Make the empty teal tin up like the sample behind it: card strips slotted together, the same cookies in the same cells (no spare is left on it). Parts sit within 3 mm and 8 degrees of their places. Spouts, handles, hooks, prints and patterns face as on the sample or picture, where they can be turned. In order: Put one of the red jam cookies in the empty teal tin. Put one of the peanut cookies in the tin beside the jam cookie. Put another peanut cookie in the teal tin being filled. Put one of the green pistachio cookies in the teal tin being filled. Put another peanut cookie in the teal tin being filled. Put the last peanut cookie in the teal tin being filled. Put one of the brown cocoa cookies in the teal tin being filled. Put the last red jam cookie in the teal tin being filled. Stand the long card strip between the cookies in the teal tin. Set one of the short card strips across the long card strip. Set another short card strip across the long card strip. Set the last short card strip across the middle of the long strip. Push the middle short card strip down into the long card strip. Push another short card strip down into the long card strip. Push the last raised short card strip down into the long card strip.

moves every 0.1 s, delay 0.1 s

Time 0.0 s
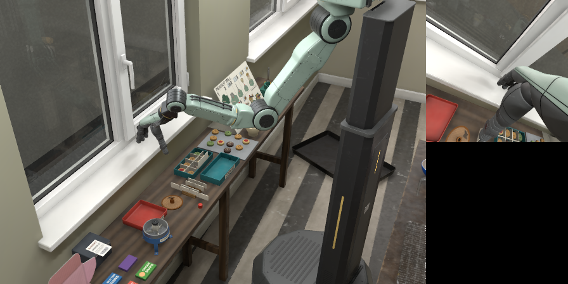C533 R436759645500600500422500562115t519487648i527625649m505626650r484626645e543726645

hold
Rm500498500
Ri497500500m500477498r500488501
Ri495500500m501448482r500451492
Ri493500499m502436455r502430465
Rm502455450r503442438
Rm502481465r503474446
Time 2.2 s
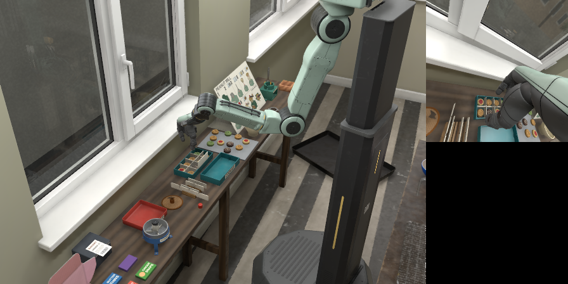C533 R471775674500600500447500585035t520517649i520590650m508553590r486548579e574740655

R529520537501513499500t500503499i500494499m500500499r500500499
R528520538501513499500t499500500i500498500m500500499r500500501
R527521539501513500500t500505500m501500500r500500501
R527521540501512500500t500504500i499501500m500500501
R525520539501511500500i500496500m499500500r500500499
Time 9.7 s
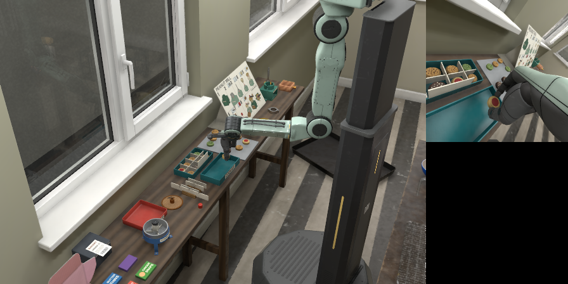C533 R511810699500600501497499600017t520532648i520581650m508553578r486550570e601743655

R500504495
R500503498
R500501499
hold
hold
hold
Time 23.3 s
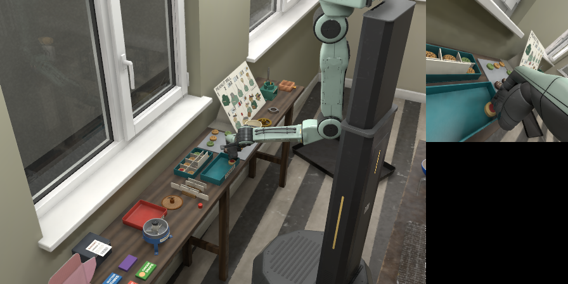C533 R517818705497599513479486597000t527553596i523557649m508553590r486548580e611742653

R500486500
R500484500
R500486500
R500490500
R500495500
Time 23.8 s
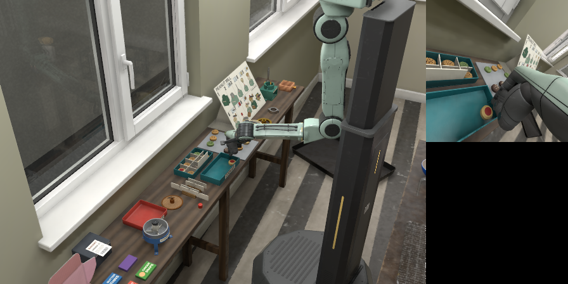C533 R518812705497599513479486597000t527553596i523557649m508553590r486548580e613742653

R500498501
R500499501
hold
hold
R500498499
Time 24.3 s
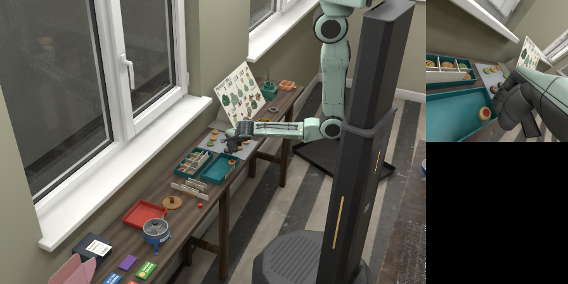C533 R518810705497599513479486597000t527553596i523557649m508553590r486548580e613742653

R500496500
R500496500
hold
R500499500
hold
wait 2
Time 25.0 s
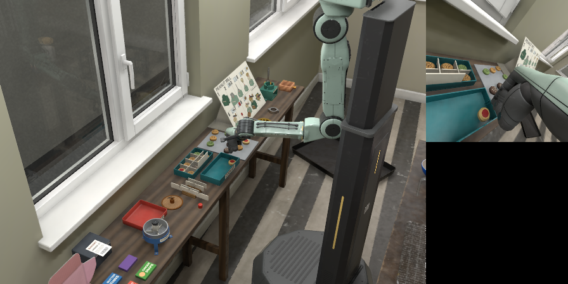C533 R518809705497599513479486597000t527553596i523557649m508553590r486548580e613742653

Rt500501503i499505502
Rt499499520i497521505
Rt496479545i496542505
Rt493446547i497553500
Rt494441529i499547495
Rt497457506
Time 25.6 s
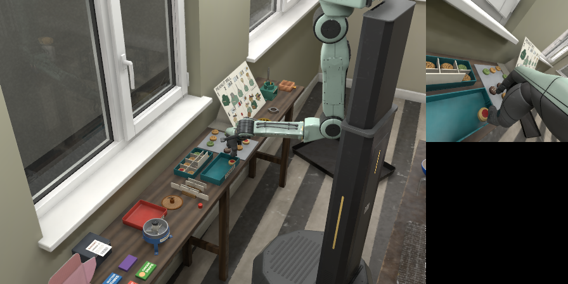C533 R518809705497599513479486597042t521518648i519606653m508553590r486548580e613742653

Rt499481498
Rt500492498
hold
R497499506t500508501i500497501
R493500516499500501500t500512501i500493501
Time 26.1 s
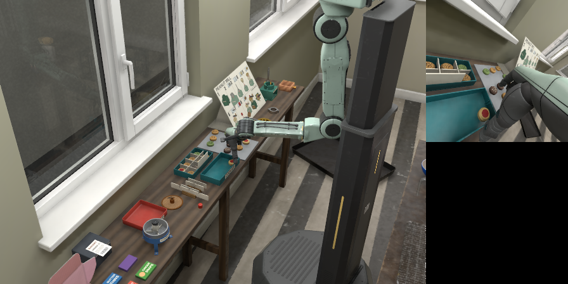C533 R517809705497599513479486597082t520487648i519625649m508553590r486548580e613742653

R488501526498499502500t500513501i500490501
R485501534497499503500t500511500i500490500
R484500539496499504500t499511500i500491500
R483500543495499505500t499511500i500491500
R482500544495499506500t500511500i500490500
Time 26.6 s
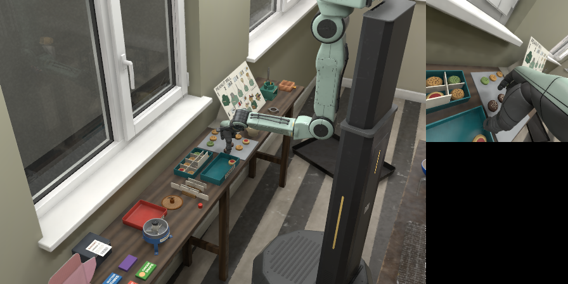C533 R510809722492599507478491597055t519507649i519609650m508553590r486548580e605743653

R482500544495500506500t500511500i500489500
R482500543496500505500t500509500i500489500
R483500542496499504500t500509500i500489500
R485502536497499504500t500507500i500490500
R488505529498500503500t501500500i500497500r500500499
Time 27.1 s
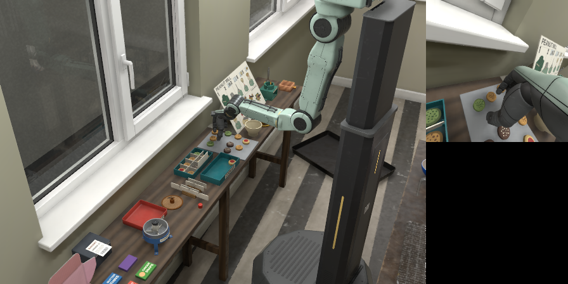C533 R501809746482598497477499597031t519522649i520592650m508553590r486548580e589743663

R492507519499500502500t501506499i501492499m500500497r500501497
R496507509t500501500i500498500m501500500r500501500
R499506503500500500500t500501500i500498500m500500501r500500501
R499503501t500506499i500493499m500500499r500500499
R499502500t500501500i500499500m500500501r500499500
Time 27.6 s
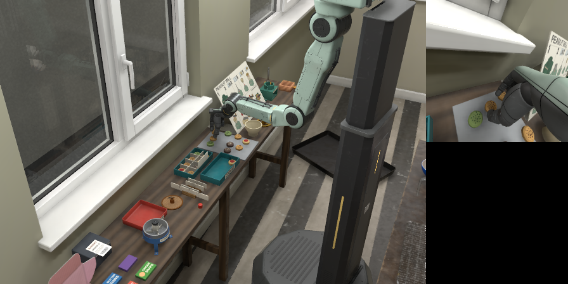C533 R497813753480598495477500597025t520526649i520586650m508553589r486549579e583741670

R500502500t500506499i500495499m500500499r500500499
Rt499497501i499504501m500500502r500500501
Rr500500501
hold
Rt500498500
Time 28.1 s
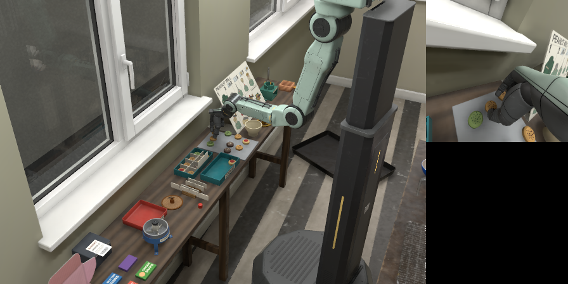C533 R497813753480598495477500597024t519527649i519587650m508552590r487548580e582741670

hold
R500504500
R500510499
R500514499
R500514499
R500509500
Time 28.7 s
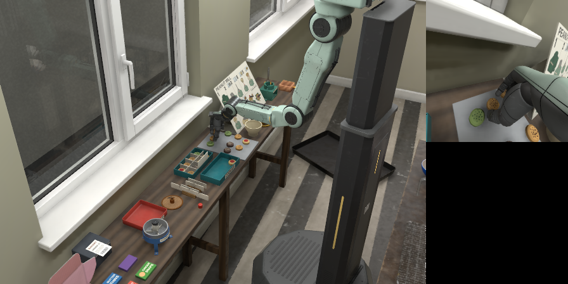C533 R497818753480598495477500597025t519526649i519587650m508552590r487548580e582741671

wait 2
R500500500
hold
Rt500504500i500496500
Rt500506500i501494500
Ri501494500
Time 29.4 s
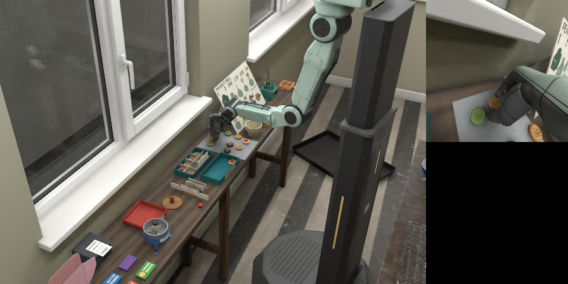C533 R497820753480598495477500597022t519528649i520585650m508552590r487548580e581741671

Rt500505500i501494500
Rt500502499i500497499
Rt500505498i500494498m500500497r500500498
R500496500t501506498i501494498m500499496r500500496
R500487500t501507499
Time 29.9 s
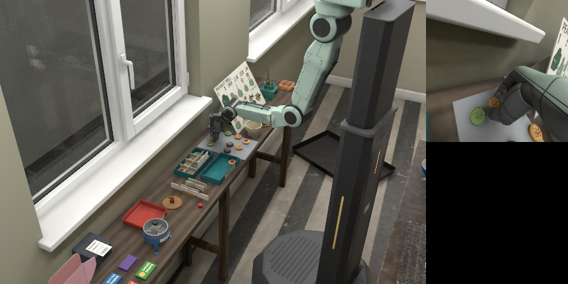C533 R497819753480598495477500597017t519530648i520580650m508552588r487548578e581741671

R500481498500498500500m500500496r500500496
R501481495500494500500i500495499m500500496r500500497
R502484491500488500500m500500496r500500497
R502489486500482501500m500500496r500501497
R502494482499477500500
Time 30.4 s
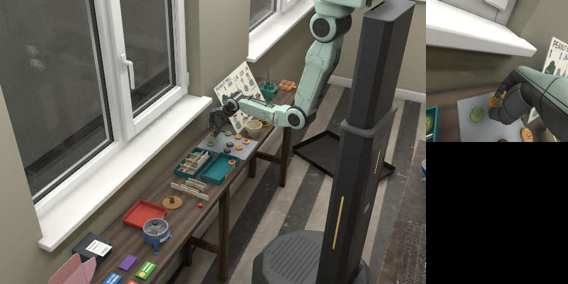C533 R498810750481598493464500593016t519531649i520581650m508552582r487548573e585741669

R502498482499476500500
R502500483500475500500m500501498r500501498
R502501482500474500500
R502500482499474501500
R502500482499472500500
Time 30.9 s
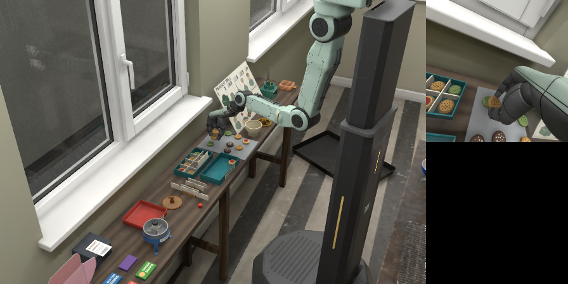C533 R499810739486598485426500567017t519531649i520581650m508553578r486550570e589742667

R501500482499470500500
R501500482499469500500
R501500482499469500500
R501500482499469500500
R502500482499469500500
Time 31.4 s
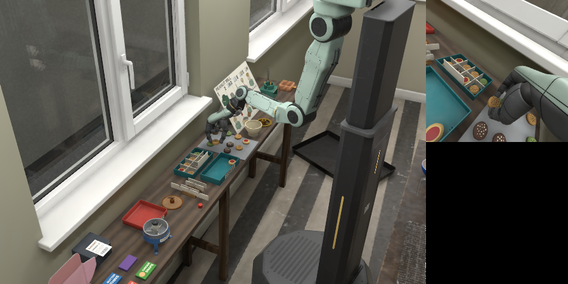C533 R500810729496598480401500516017t519531649i520581650m508553578r486550569e586741672

R502500482499469499500
R501500482499469499500
R501500482499469499500
R502500482499469499500
R502500482499469499500
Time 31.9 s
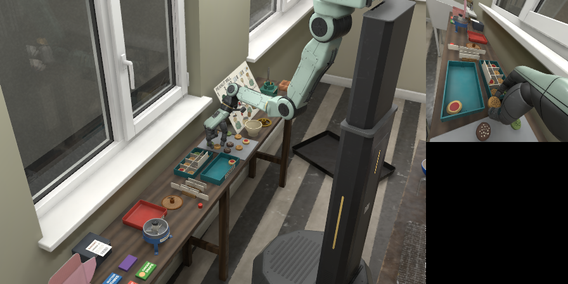C533 R501810719508598482409500458017t519531649i520581650m508553578r486550569e577738681

R502500481499469499500
R502500480500469499500
R502500479500469499500
R502499479499469499500
R502499478499469499500
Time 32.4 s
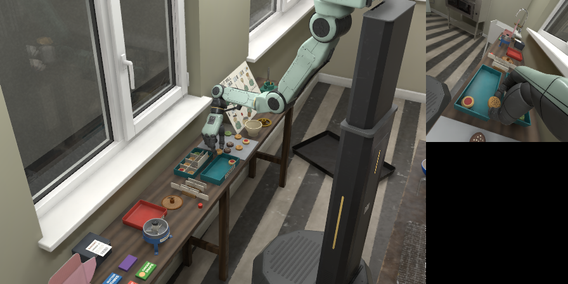C533 R502810708518598490448500415017t519531649i520581650m508553578r486550569e566733687

R502500477500469499500
R503500476500470500500
R503500476500472500500
R503501477500476499500
R502503483499483499500
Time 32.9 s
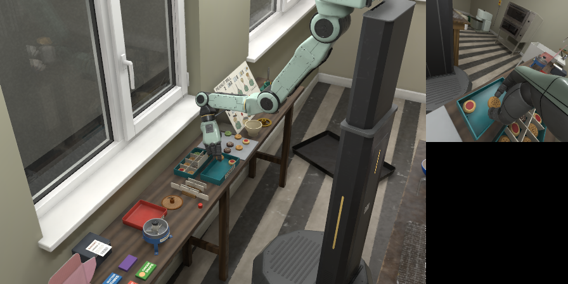C533 R503810696520598501502501400017t519531649i520581650m508553578r486550569e557730683

R501504490499490500500
R501503495500495500500
R501502497500498500500
R500501499500499500500
R500501499
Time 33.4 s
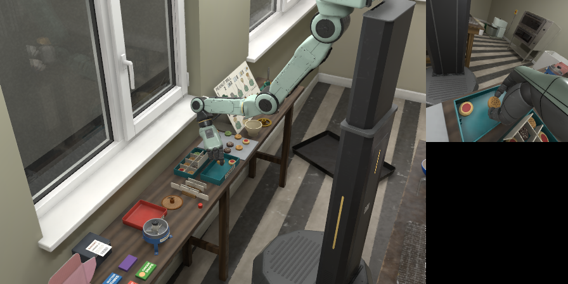C533 R504811692520598504517500401017t519531649i520581650m508553578r486550569e554730680

hold
hold
hold
R500505501500501500500
R500512501500502500500
R500515501
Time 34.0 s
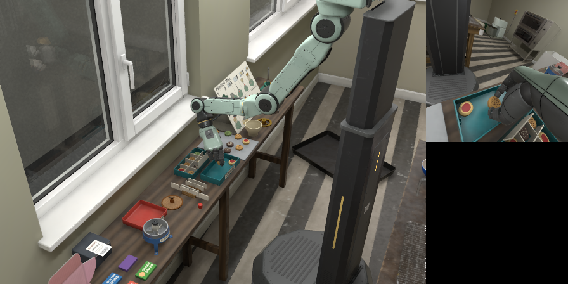C533 R504812691520598504516500401017t519531649i520581650m508553578r486550569e554729680

R500515500
R500512500
R500507500
R500504500
R500502500
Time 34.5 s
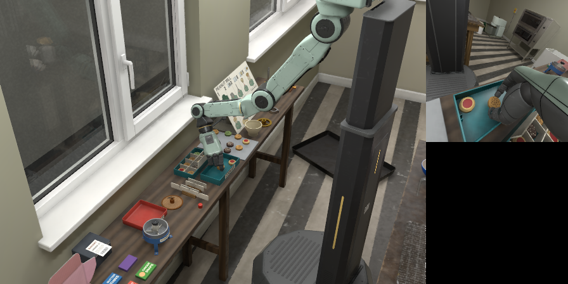C533 R504819692521598503515500401017t519531649i520581650m508553578r486550569e550727682

R500501500
R500501500
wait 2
Rt501505499i501496499
Rt500502500i500499500
Rt500499500i500501500
hold
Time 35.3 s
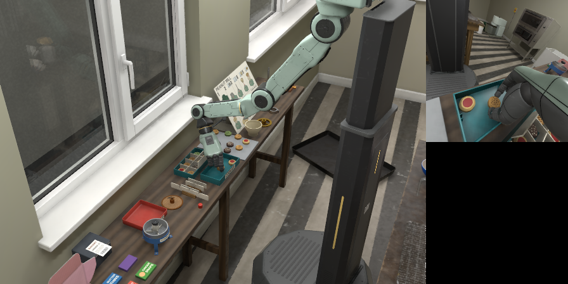C533 R504820692520598503515500401017t519531649i520581650m508553578r486550569e550727682

Rt500499500i500501500
Rt500499500
Rt500497500i499503500
Rt500497500
Rt500497500m500499504r500499503
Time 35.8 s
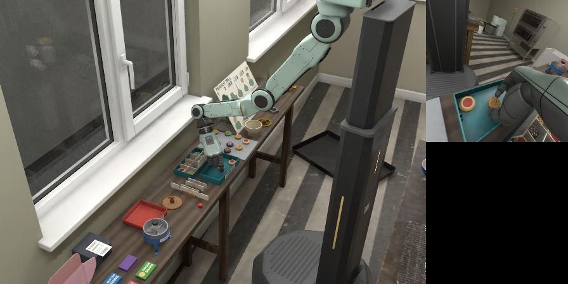C533 R504820692520598503515500401020t519529649i520583650m508553578r486550569e550727682

Ri500501500m500500507r500499506
R500499500i500501500m500500507r500499507
R500493500m500500506r500499506
R500488500r500499504
R500488500m499500503
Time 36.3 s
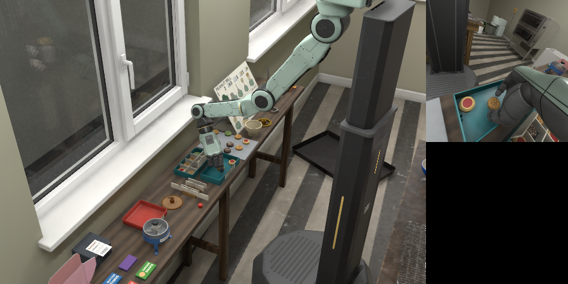C533 R504819692520598503515500401024t519526649i520586650m508552586r487549577e551727682

R501490500r500500501
R500494500
R500497500r500500501
hold
Rm500500501
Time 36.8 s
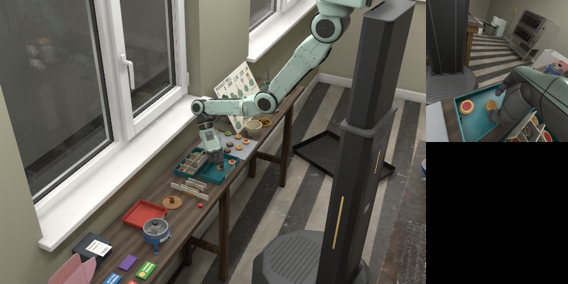C533 R504814692520598503515500401024t519526649i520587650m508552589r487548579e553729681

hold
hold
R500499499500506502500t500504500i500496500
R500499498500514504500t500507500i500493500
R502500497500520506500t500510500i501490500
R502500496500524508500t500511500i501489500
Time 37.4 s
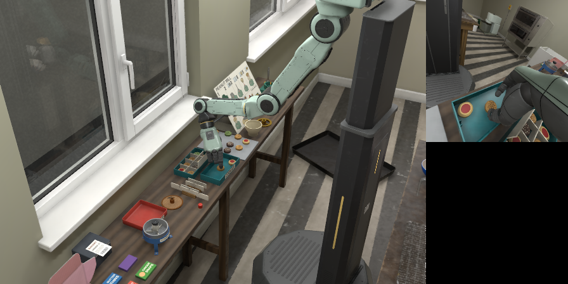C533 R504814691518598502505501400019t519529649i520584650m508552589r487548580e557731680

R502500496501527509500t500501500i500497500
R502500496502529510500t501504499i501495499m500500499r500500499
R502501496503529510500t500501500i500498500m500501500r500501500
R502501496504529509500t500504500i500496500
R501500495505529508500t500503500
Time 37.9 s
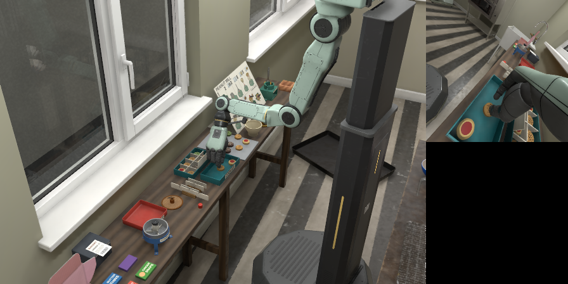C533 R504814689502600500455500410006t520538648i521573650m508552589r487548579e580741669

R501500494506529508500t500503499i500496499
R501501494508530507500t501509497i502491497m500500497r500500497
R501502495508529506500t500501500i500500501m500499500r500499500
R500501495508526505500t500502500i500499500m500499500r500499500
R500501496508523504500t500505499i500494498m500500497r500500497
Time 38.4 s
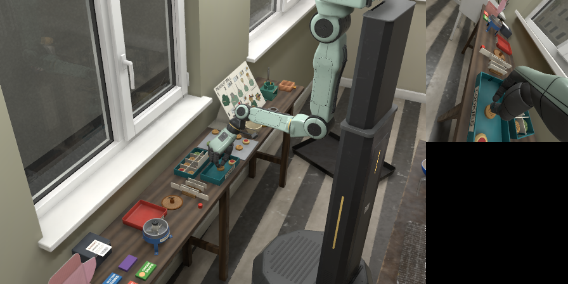C533 R504814687493599514414501448000t520545647i522566649m508553588r487549578e603743653

R499501496507521504500t500498501i500502500m500500501r500500501
R499502496506518503500m500500502
R499502496506515502500i499506502
R499502497506514501500
R499502497505515501500
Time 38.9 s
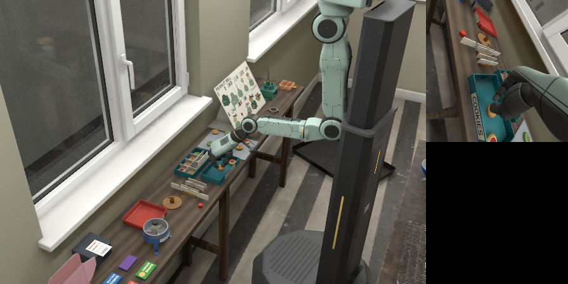C533 R504815686496596528401500484000t520542648i522570650m508552590r487548580e614742650

R499502497505515501500
R499502497505514500500
R499506497504511500500
R499509498502507500500
R500511499501503500500
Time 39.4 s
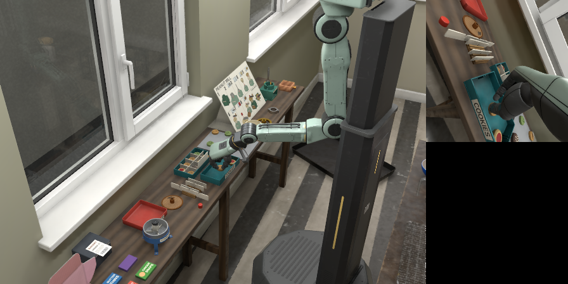C533 R504816684504593536400500510000t520542649i521571650m508552590r487548580e615742653

R500509501
R501506505
R502501509
R503500511
R503500513
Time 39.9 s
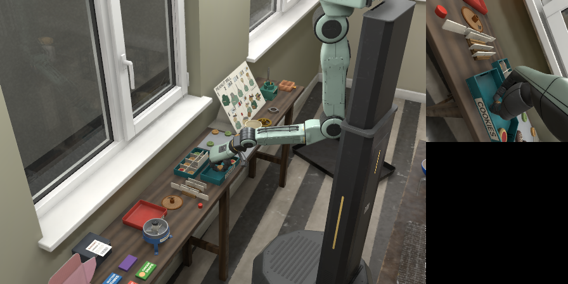C533 R504820686505593537401500512000t520542649i521571650m508552590r487548580e614742654

R502500513
R502500513
R502500514
R503500514
R503500513
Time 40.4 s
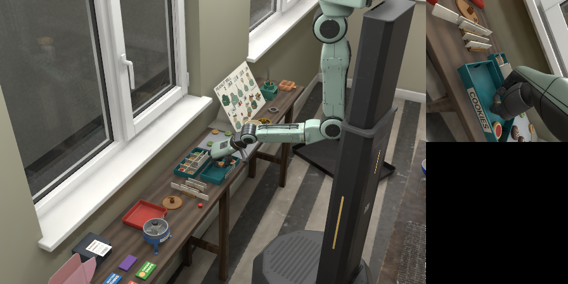C533 R505820693505593537401500512000t520542649i521571650m508552590r487548580e614742652

R502500513
R502500511
R502500509
R501500507
R501500505
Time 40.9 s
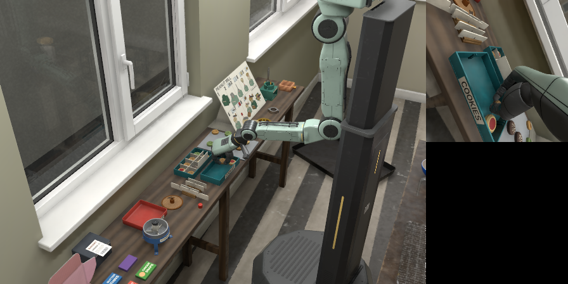C533 R507820700504593537401500512000t520542649i521571650m508552590r487548580e613742651

R501500503
R500500503
hold
R500500501
hold
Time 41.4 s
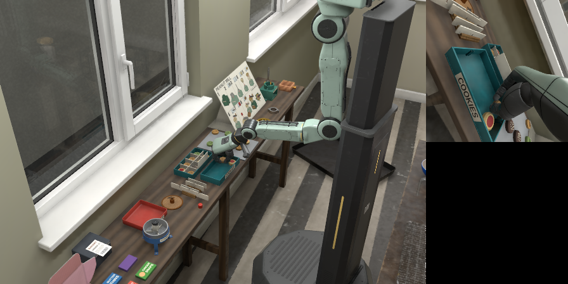C533 R507820702505593537401500512000t520542649i521571650m508552590r487548580e612742650

hold
R500496497t500499500i500501500
R499491494t500498500i500502500
R499486493
R499484494
R499489497
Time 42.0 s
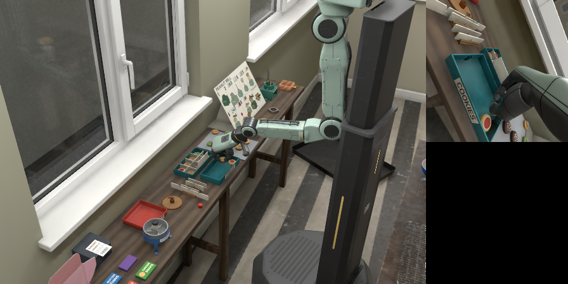C533 R507815699504593537401500512003t520540649i521572650m508552590r487548580e613742650

hold
R500500500
hold
R501499502t500498500i500502500
R502492510499500500500t500495500i499505500
R503486519497500500500t500492500i499508500
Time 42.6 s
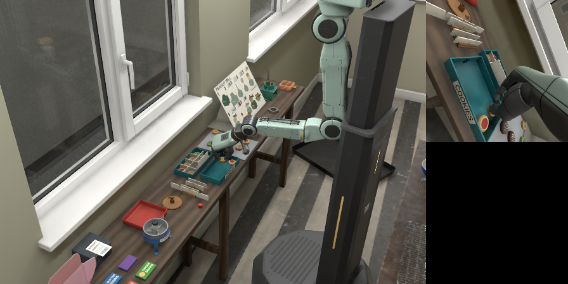C533 R507814699505593537401500512004t520540649i521573650m508552590r487548580e614742650

R504489529496500501500t500490500i498510500
R506496537494500501500t500490500i499509500
R507499540493500500500t500494500
R508500541493500500500t500497500
R509500542492500501500
